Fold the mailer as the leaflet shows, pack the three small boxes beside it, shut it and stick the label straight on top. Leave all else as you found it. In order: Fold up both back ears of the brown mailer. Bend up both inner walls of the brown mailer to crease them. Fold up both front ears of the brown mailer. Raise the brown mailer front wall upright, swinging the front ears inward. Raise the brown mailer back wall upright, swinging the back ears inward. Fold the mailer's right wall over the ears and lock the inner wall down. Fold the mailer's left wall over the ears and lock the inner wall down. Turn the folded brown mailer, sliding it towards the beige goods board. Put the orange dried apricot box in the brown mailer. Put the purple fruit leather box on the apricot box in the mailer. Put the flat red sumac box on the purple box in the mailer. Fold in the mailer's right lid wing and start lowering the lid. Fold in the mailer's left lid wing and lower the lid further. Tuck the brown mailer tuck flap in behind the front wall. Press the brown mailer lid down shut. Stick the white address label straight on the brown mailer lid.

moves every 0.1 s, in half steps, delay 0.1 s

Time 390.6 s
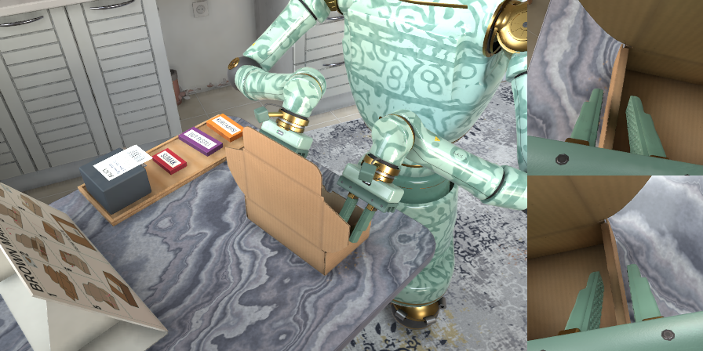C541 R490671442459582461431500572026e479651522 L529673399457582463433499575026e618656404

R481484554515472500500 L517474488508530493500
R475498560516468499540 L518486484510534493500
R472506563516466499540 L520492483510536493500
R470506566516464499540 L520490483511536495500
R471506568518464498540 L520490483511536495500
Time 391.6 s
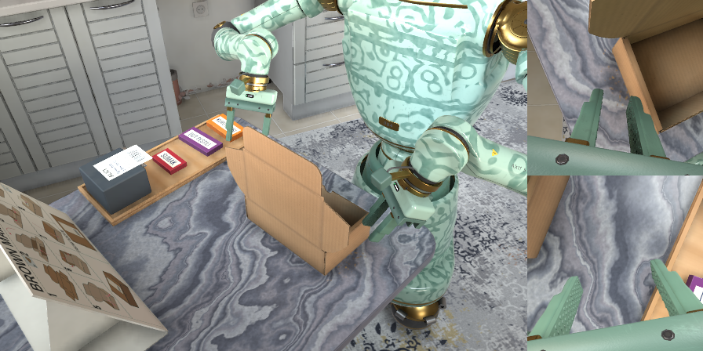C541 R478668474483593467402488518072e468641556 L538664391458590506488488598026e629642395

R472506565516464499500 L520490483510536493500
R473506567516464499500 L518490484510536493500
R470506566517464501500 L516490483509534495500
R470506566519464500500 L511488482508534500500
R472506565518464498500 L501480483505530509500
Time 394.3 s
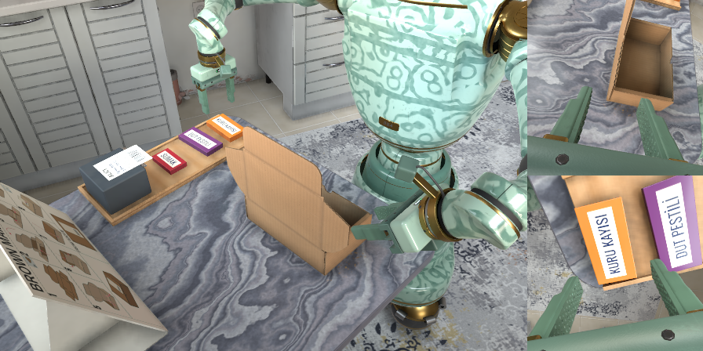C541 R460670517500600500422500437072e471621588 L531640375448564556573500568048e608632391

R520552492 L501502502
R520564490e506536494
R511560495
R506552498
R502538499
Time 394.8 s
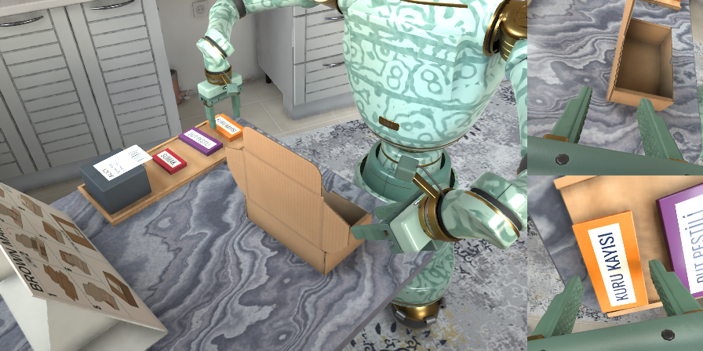C541 R463682516500600501422501438069e473627587 L531640375448564556573500568048e608631391

R500520500
R501508502
R501502502
hold
R500502500500500500497
R500502500500500500496
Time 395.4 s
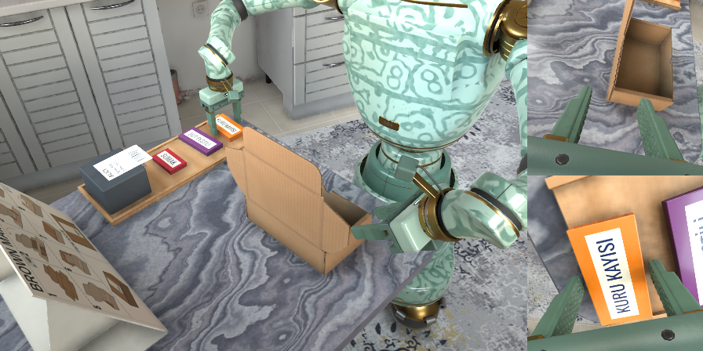C541 R463686516500600501422501437069e473629587 L531640375448564556573500568048e608631391

hold
R501502502498500501497
hold
R501502502500500500497
hold
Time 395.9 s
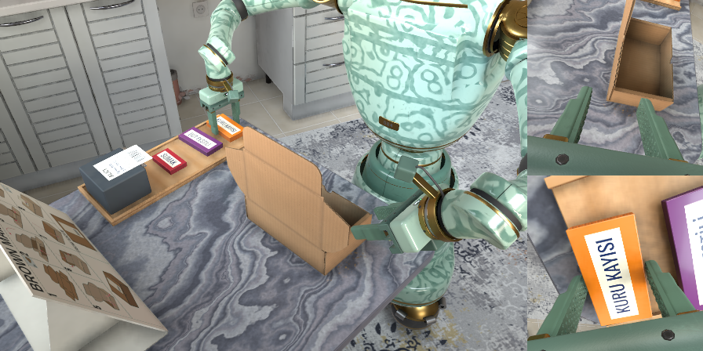C541 R463686516500600500422500437062e473629587 L531640375448564556573500568048e608631391

R502502499500500500497
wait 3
R501500502500500500497
R501500502500500500496
R500502500500500500508
R500502500
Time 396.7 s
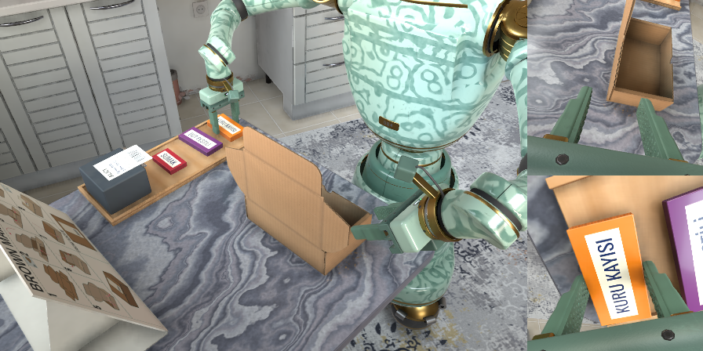C541 R463686516500600500422500437056e473629587 L531640375448564556573500568048e608631391

hold
hold
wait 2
R500484500 L494506508
R501466497 L484512517
R508452479 L472522530
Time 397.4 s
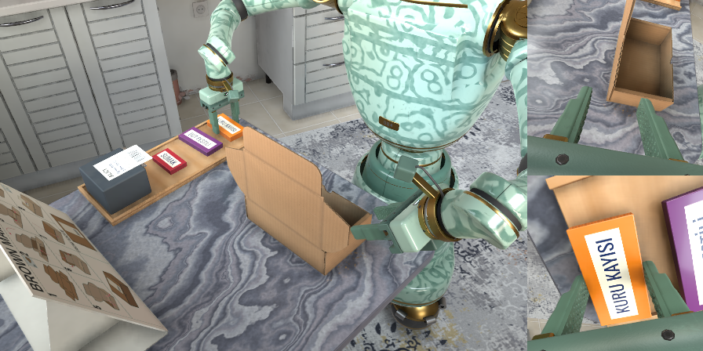C541 R463684515500600500422500437057e473628587 L530640376448564556573500568048e607632392

R515448455500498500500 L462530541
R524460430 L457534545e477534520
R529474411500496500500 L456534547e473534521
R533482404 L456532547e473530521
R534482399498496501500 L459530544
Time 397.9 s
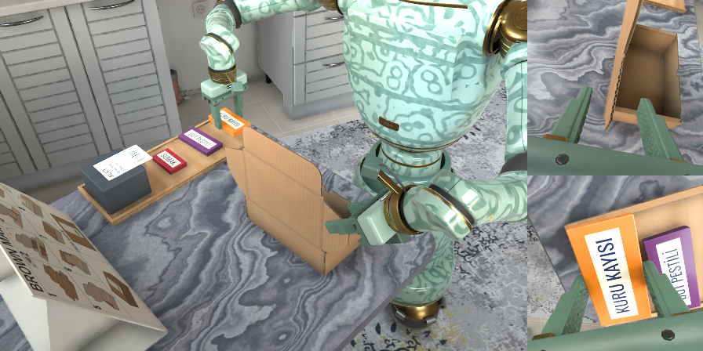C541 R468674502500600500423501436057e468632573 L521647385448564556573500568048e603639396

R536482399498496501500 L469524535
R537482398500496500500 L479518526
R536482401500496500500
R536482401498496501500e507492393 L497504505500500500460
R537484403e516492397 L501502502500500500460
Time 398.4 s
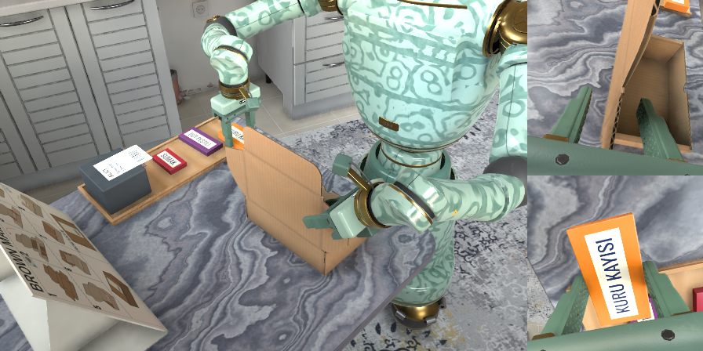C541 R476669476501600501425501434057e464633544 L514652393448564556573500568048e599644400

R539484402498498501500e520488397 L501502502500500500461
R545490410498498501500e525486406
R554496418498498501500e531490413
R565500419e540492414
R570504422e545494417
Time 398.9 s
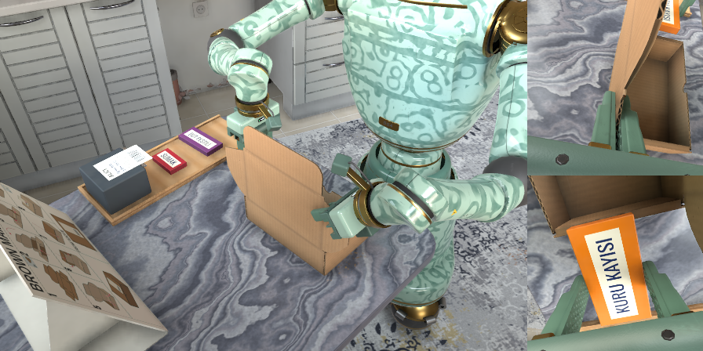C541 R487665451500600501427501432057e470631518 L514652393448564556573499568002e599644400

R574506422e552494419
R572508423e557496421
R569516426e563502428
R563530434e566512442
R546556452
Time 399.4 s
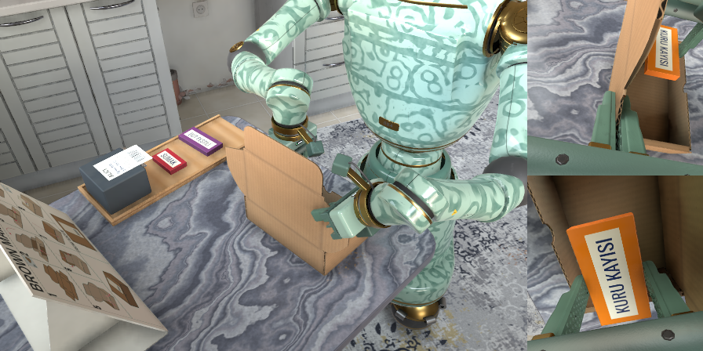C541 R505667431500600501427501432057e484631497 L514652393448564556573499568002e599644400

R527578471
R511584488
R503576497
R501554502
R501530502
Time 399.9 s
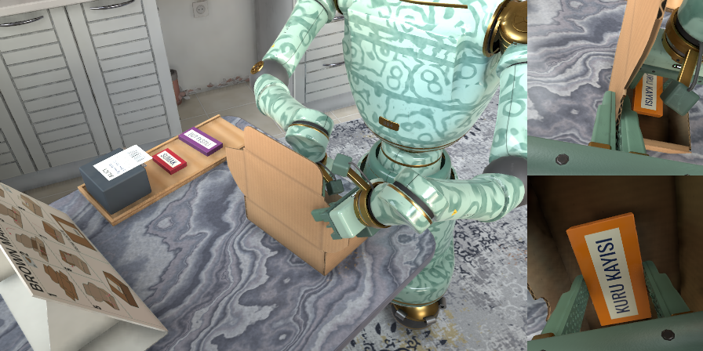C541 R511683423500600501427500432057e496640492 L514652393448564556573499568002e599644400

R501512502
hold
hold
R500502500
R500502500500500500512
R500502500
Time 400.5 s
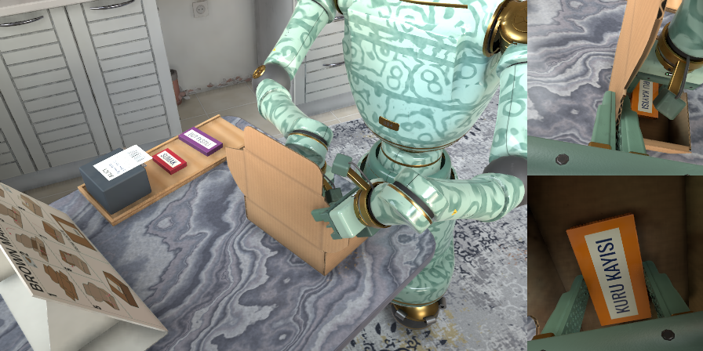C541 R511687423500600500427500432057e496642493 L514652393448564556573499568002e599644400

hold
hold
R500500500
R500484500
R499464503
R491442511
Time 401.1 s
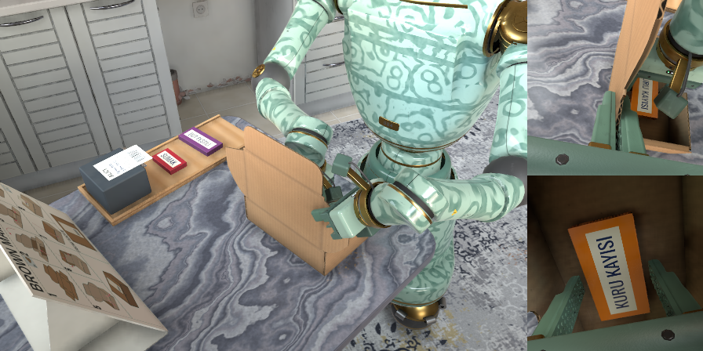C541 R511685423500600500427500432069e496641493 L514652393448564556573499568002e599644400

R482428522
R467432542
R453448559
R440466569e432480559
R433480575e437490568
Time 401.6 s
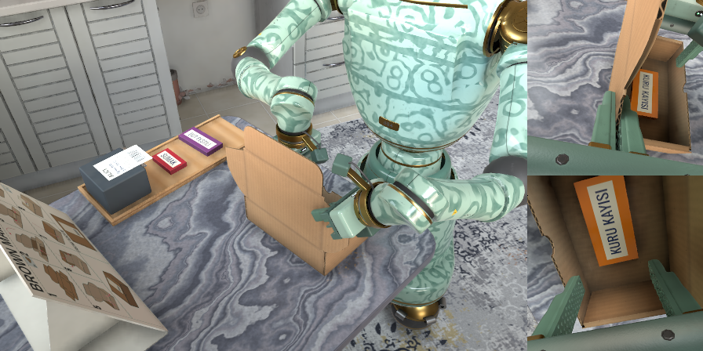C541 R503669433500600499427499432069e484633498 L514652393448564556573499568002e599644400

R430494578
R428502579
R427506581502498499500
R429508583e462502587
R427508583502498499500e469506589
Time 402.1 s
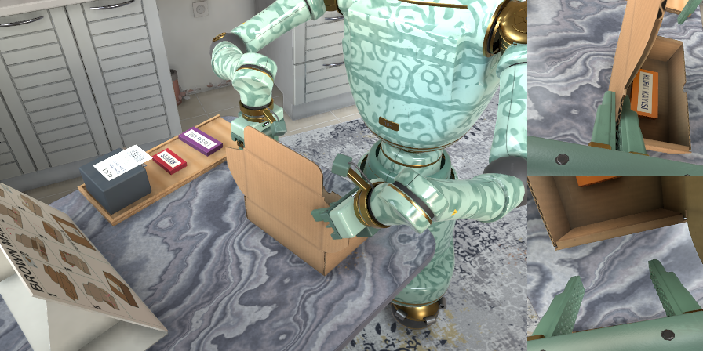C541 R485667453500600499427500431069e471633518 L514652393448564556573499568002e599644400

R429508581e474502586
R427508583e479498588
R429508583502498499500e485498586
R429508583e491496585
R429508581500498500500e496496581
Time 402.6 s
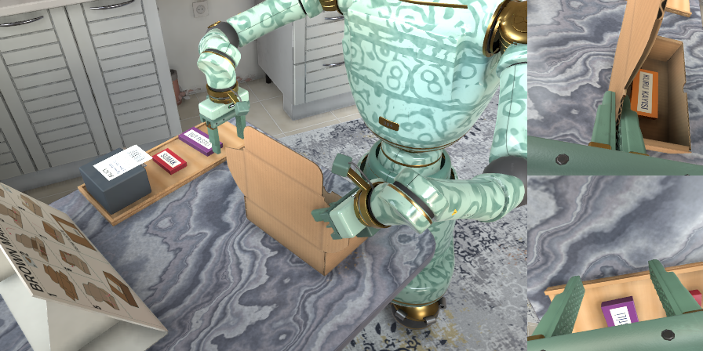C541 R467669475500600500428500430069e465635542 L514652393448564556573500568002e599644400

R430506578e498494576
R432508578e501492571
R433508580503498501500e504490568
R434506577e506490561
R448506562
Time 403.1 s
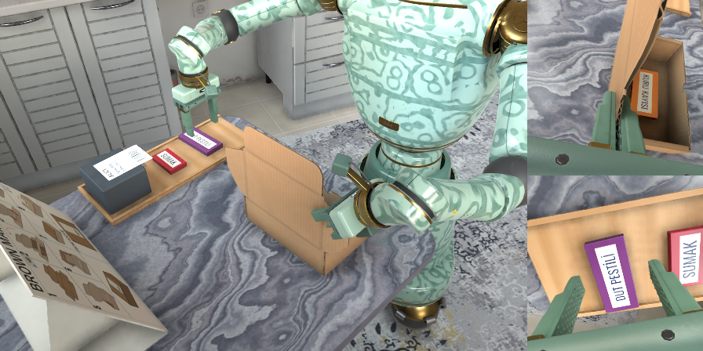C541 R449670495500600500429500429069e466635562 L514652393448564556573499568002e599644400

R463506543500500500500
R479504521
hold
hold
R503502501
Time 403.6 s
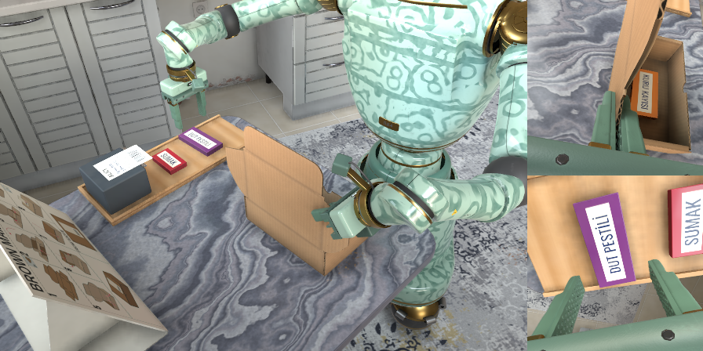C541 R443670503500600500429500429069e467634569 L514652393448564556573500568002e599644400

R504506501500500500497
R511524496
R520546492
R520560492
R517562495500502500500
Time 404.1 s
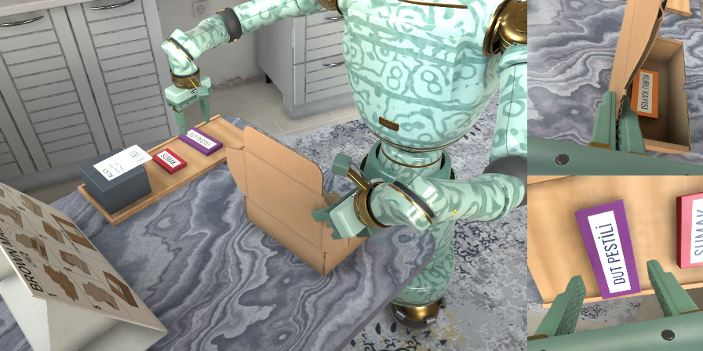C541 R445676502500600500429500429066e468636569 L514652393448564556573500568002e599644400

R510552497
R504538499
R501520502
hold
hold
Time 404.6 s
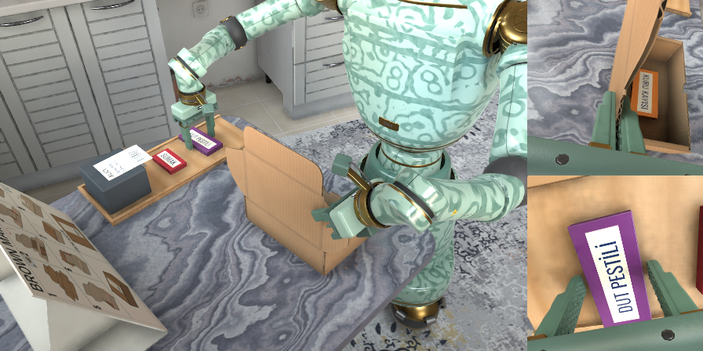C541 R447686501500600500429501430066e471642568 L514652393448564556573500568002e599644400

hold
R500502500500500500497
R500502500500500500496
hold
R501502502500500500497
hold
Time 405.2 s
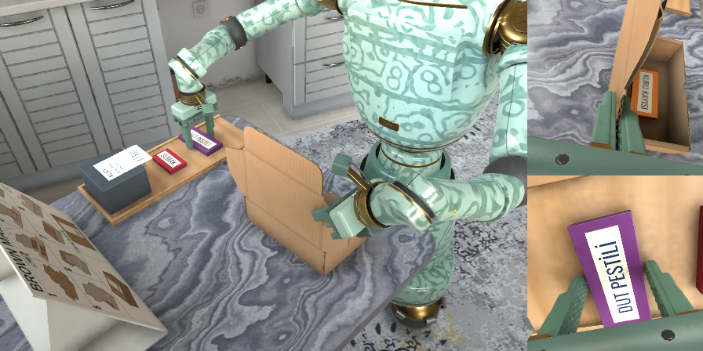C541 R447686501500600500429501430062e471642568 L514652393448564556573500568002e599644400

R500502500500500500497
hold
R500502500500500500497
hold
hold
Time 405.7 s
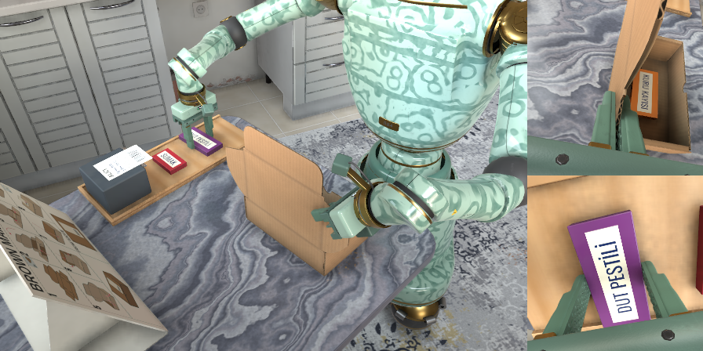C541 R447686501500600500429501430054e471642568 L514652393448564556573500568002e599644400

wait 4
R503484501
R503464497e491482499
R515450481
R530448463
R549458441
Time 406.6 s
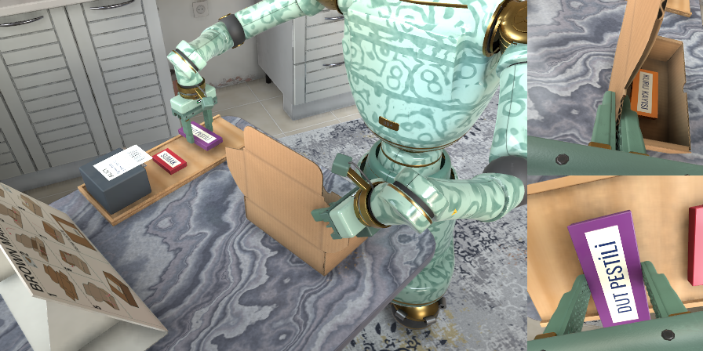C541 R448680500500600500429500430054e470640567 L514652393448565556573500568002e599644400

R561472427500502500500
R567478418
R567480418e492492419
R567480418498502501500e495490416
R567480418e499486415
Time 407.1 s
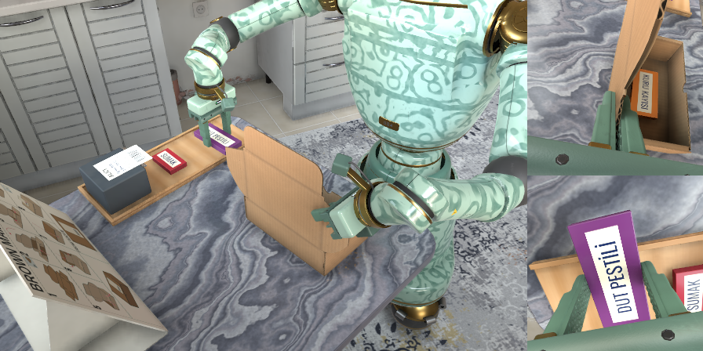C541 R463671481500600501428501431054e466636550 L514652393448564556573500568002e599644400

R567480418e504480411
R569480418e509478409
R569482420500502500500e516478409
R569488420
R570494422
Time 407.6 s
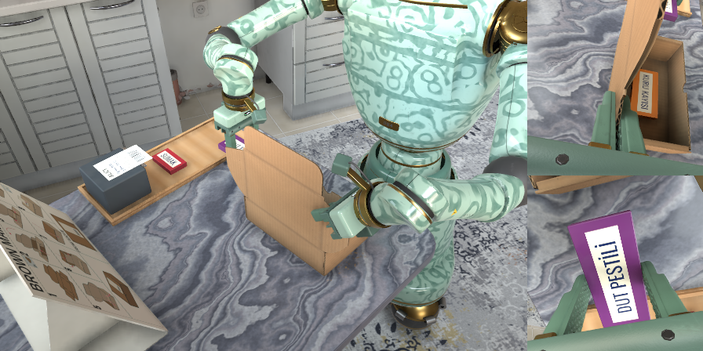C541 R481666457500600501427500432054e469632522 L514652393448564556573500568002e599644400

R572500421
R572502421e545496417
R574504422e554500418
R572506423
R569514426
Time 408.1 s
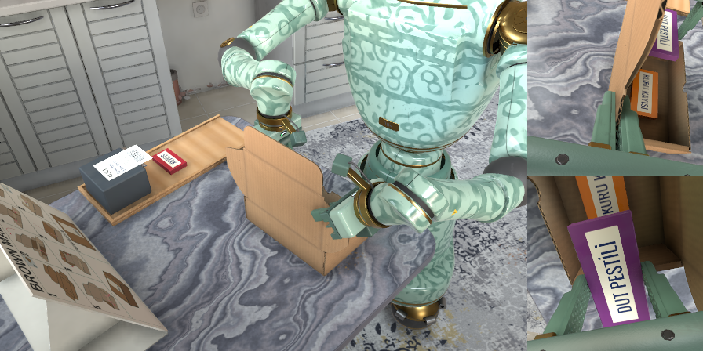C541 R498666438500600501427501432054e478631504 L514652393448564556573500568002e599644400

R560536435
R546558452
R525572473
R511572488
R501554497e519536507
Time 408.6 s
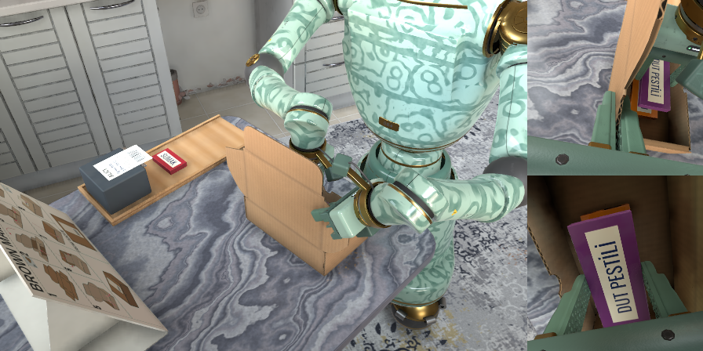C541 R511676424500600501427501432054e493636491 L514652393448564556573500568002e599644400

R500532500e511522507
hold
R500506500
hold
hold
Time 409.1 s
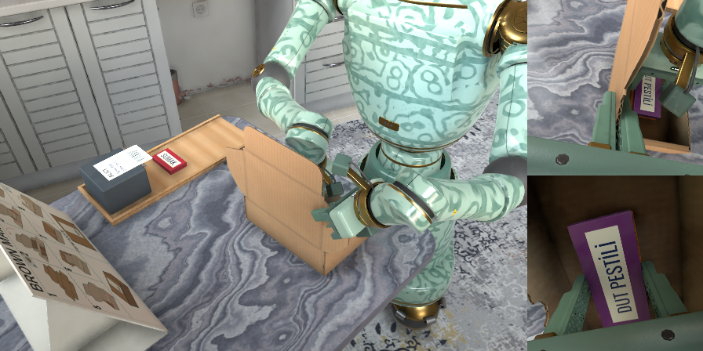C541 R511683423500600501427500432054e496641492 L514652393448564556573500568002e599644400

R500502500500500500511
hold
hold
hold
R501498502
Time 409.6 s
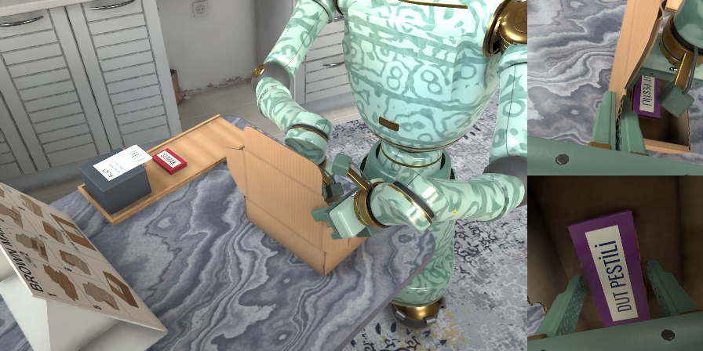C541 R511684423500600501427500432065e496641492 L514652393448564556573500568002e599644400

R499484503
R495468506
R484450517
R471442536
R456446554
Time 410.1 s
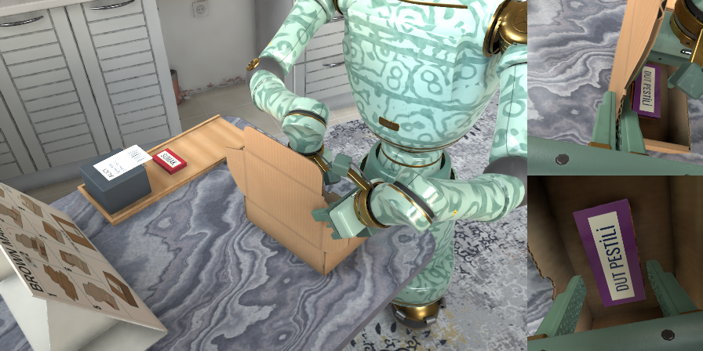C541 R509675426500600500427500432065e493638493 L514652393448564556573500568002e599644400

R445458565500500500500
R437476572
R431488576e439492573
R428498579e447500579
R428502577e454500581
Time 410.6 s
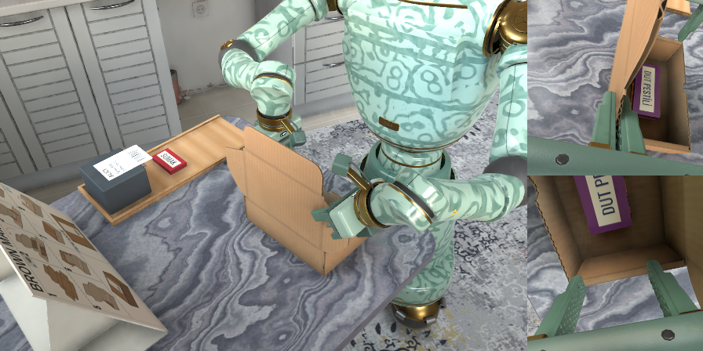C541 R494667443500600499427499432065e476633508 L514652393448564556573500568002e599644400

R426502578e458496582
R428504577e464496580
R424504572e472496578
R420506567e479498574
R413506556e485498561
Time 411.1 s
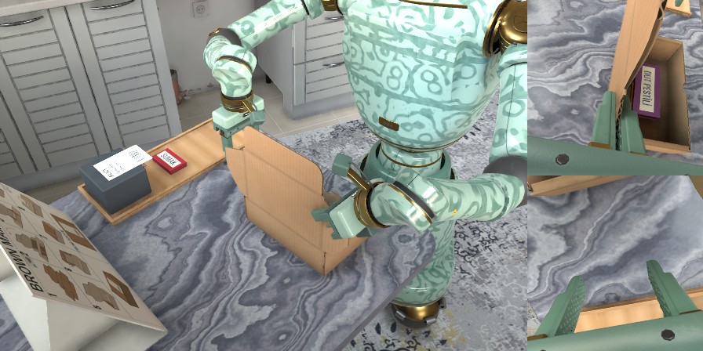C541 R475667462500600500427500432065e467634529 L514652393448564556573500568002e599644400

R404510549502502499500e490500549
R402510541e494502535
R401510537
R401510537501502502500
R401510537
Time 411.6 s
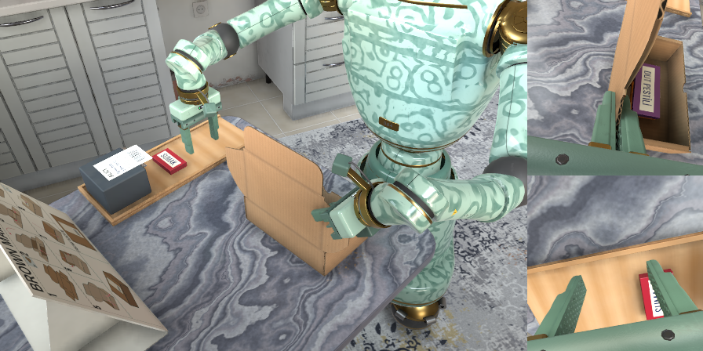C541 R450669475501600500426501432065e465636541 L514652393448564556573500568002e599644400

R401510537
R406510534500502500500e502500493
R427508527
R452506519
R473502508
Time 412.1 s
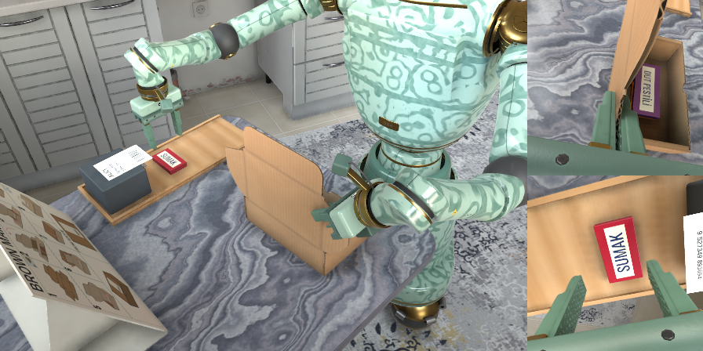C541 R428671483501600500425501433065e466636542 L514652393448564556573500568002e599644400

hold
hold
hold
R508526493501502502497
R515550487501502502496
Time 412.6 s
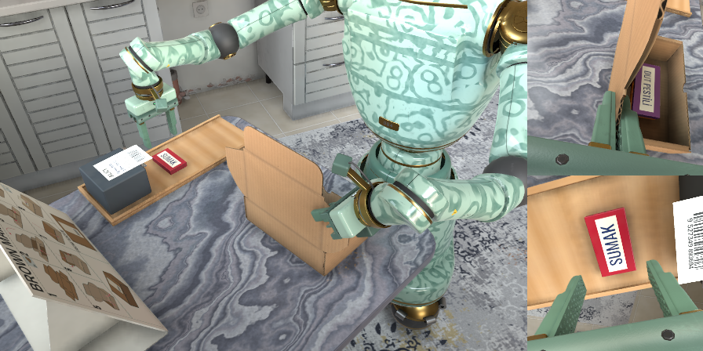C541 R426671484500600500425500434063e466636541 L514652393448564556573500568002e599644400

R516562485
R512558490
R505548496
R502536499
R500520500
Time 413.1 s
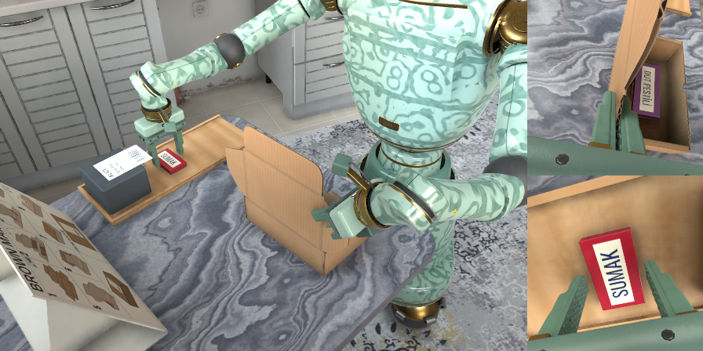C541 R428684481500600501425500434061e469642540 L514652393448564556573500568002e599644400

hold
hold
R501500502500500500497
hold
R501502502500500500497
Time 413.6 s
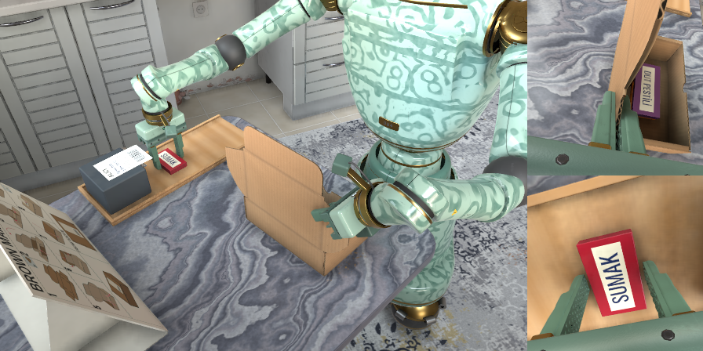C541 R428686481500600501425500434058e470643540 L514652393448564556573500568002e599644400

R500502500
R500502500500500500497
hold
R500502500500500500497
hold
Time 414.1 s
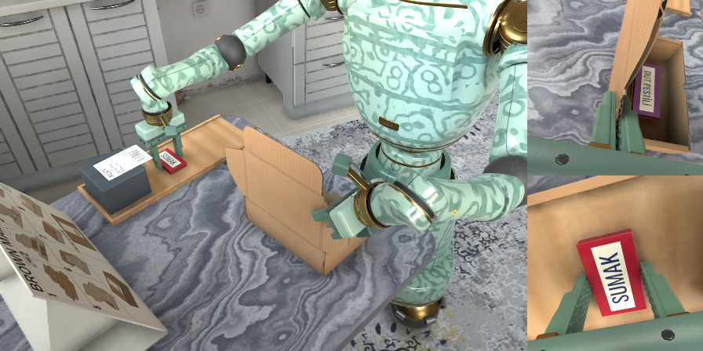C541 R428686481500600501425500434050e470643540 L514652393448564556573500568002e599644400

R500502500498500501497
hold
R501502502
hold
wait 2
R502484499
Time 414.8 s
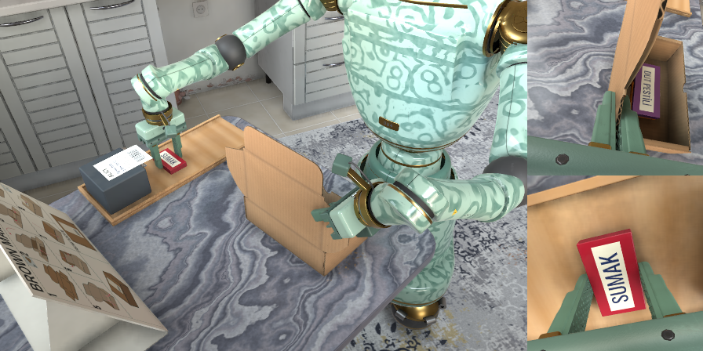C541 R428686481500600500425500434049e470644540 L514652393448564556573500568002e599644400

R506464498
R521450493
R546446486
R571456478
R589466470499498498500
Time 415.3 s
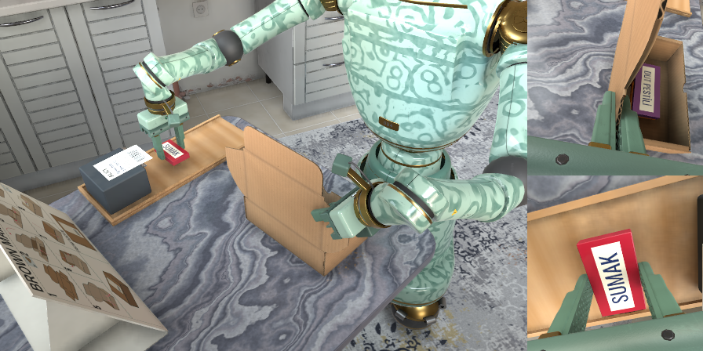C541 R433677480499600500425499434049e468640541 L514652393448564556573500568002e599644400

R601476467e494486494
R601476467502498499500e493484485
R603476468502498499500e493478479
R601476467499498498500
R599480463499498498500
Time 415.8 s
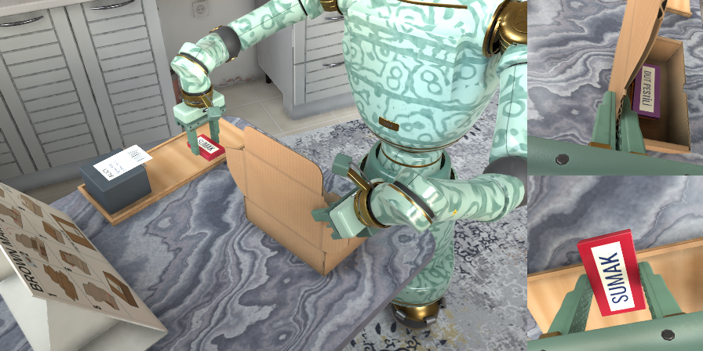C541 R460668470499600500426500433049e466635538 L514652393448564556573500568002e599644400

R597484455
R589490443499498498500e510484432
R585496430e521492418
R581500423e531492411
R576502420e537490411
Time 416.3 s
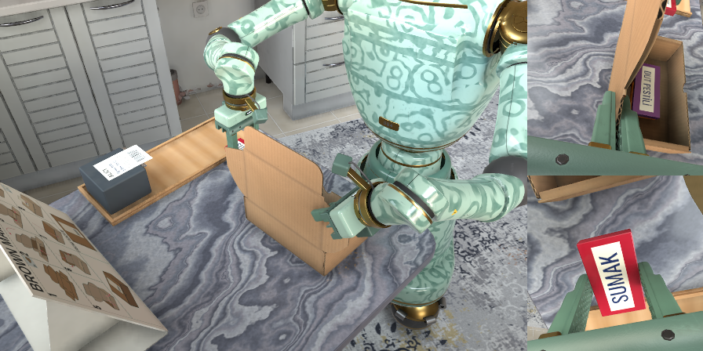C541 R481665458500600500427500432049e468633525 L514652393448564556573500568002e599644400

R574504422e542492414
R574504421e549494416
R574504421e556494418
R570508424e562494424
R564524430e568506435
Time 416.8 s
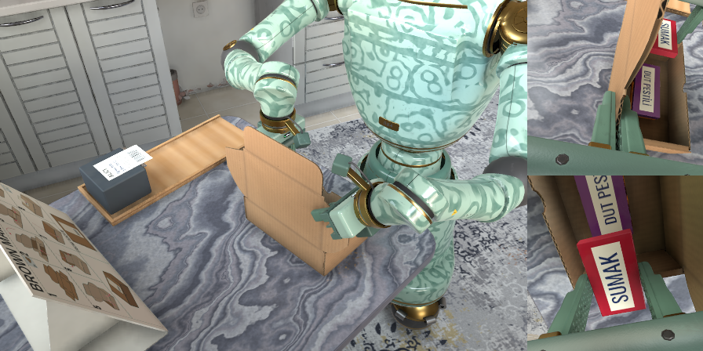C541 R500666437500600501427501432049e480632503 L514652393448564556573500568002e599644400

R553540442e564518451
R534558462e551532474
R517564480e535536491
R506550494
R502530499
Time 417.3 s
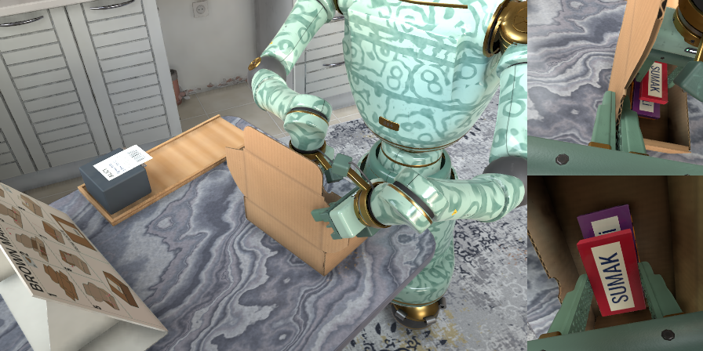C541 R511676423500600501427501432049e495638492 L514652393448564556573500568002e599644400

hold
R498506501
hold
hold
R500502500500500500511
hold
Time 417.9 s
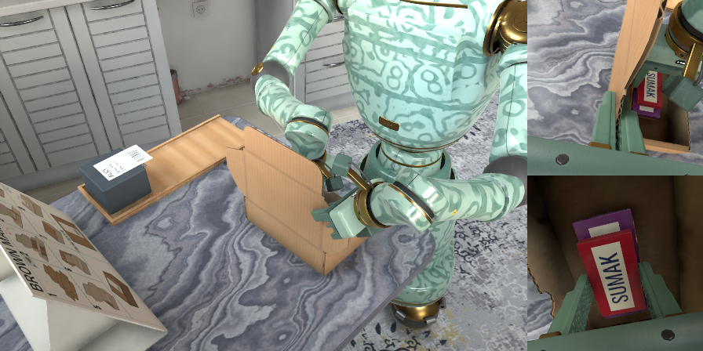C541 R511680423500600500427500432049e496640492 L514652393448564556573500568002e599644400

hold
hold
R501498502
R499488504
R495474510
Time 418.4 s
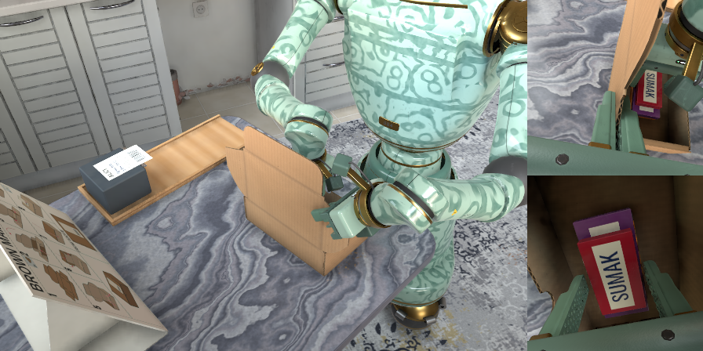C541 R511680423500600500427500432060e496640492 L514652393448564556573500568002e599644400

R484456524497500497500
R473446542494500494500
R460442559491500490500
R452448567490500488500
R442456564487500485500e437500580
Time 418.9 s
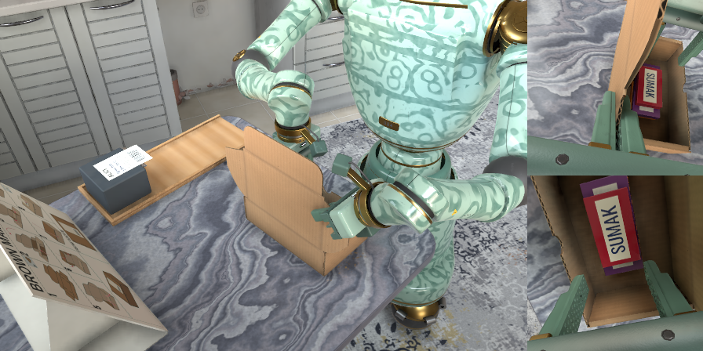C541 R505667433505600494427500432060e484636500 L514652393448564556573500568002e599644400

R435466560481500481500
R430474557481500479500
R428476552481500479500
R430474538479500479500
R434470525476500478500e489516552
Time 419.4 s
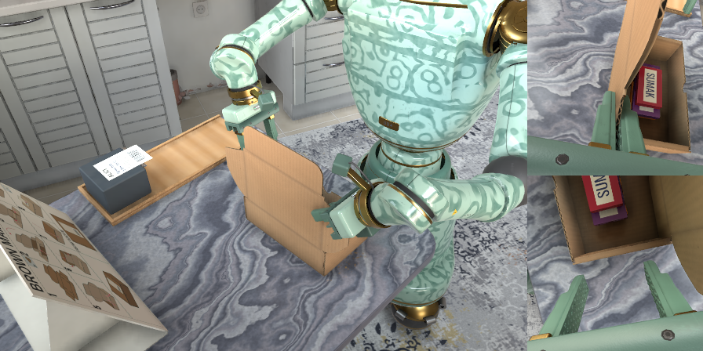C541 R488658448521595477427500432060e472639522 L514652393448564556573500568002e599644400

R437468511476500476500e497514530
R439468498476500476497
R440466489475500474496
R445468484475500474500
R448472474473502475497
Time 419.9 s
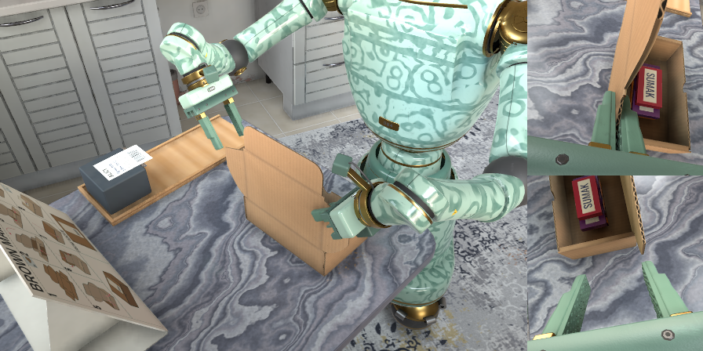C541 R471649449541581457427501431056e471643531 L514652393448564556573500568002e599644400

R452476467476502478500
R466482471482500483497
R476486478486500490500
R490496488492502496497
R497500497497502499500
